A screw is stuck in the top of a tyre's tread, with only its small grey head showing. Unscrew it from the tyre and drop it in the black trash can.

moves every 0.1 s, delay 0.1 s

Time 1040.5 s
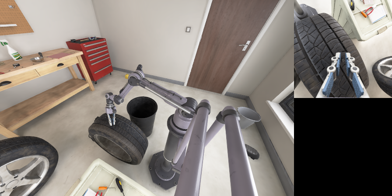C539 R424673377503588453421473444013

hold
R499500500503501495500
R497499499506501489500
R496499498506501487500
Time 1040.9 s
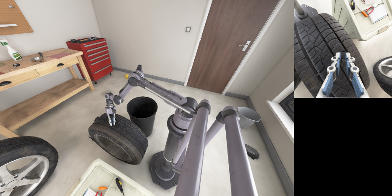C539 R424674377505589455420476444013

R497500499506501488500
R498503500504501492500
R498505500
R499507500
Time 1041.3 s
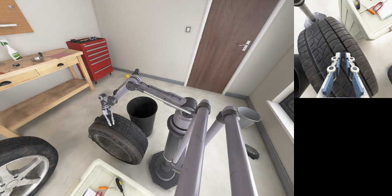C539 R423674377520590462417495444013

R500507500
R500506500
R499505500
R499503500
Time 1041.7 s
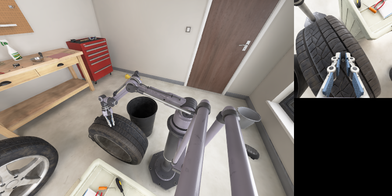C539 R422677377520590462417495444013

R500501500
hold
hold
hold
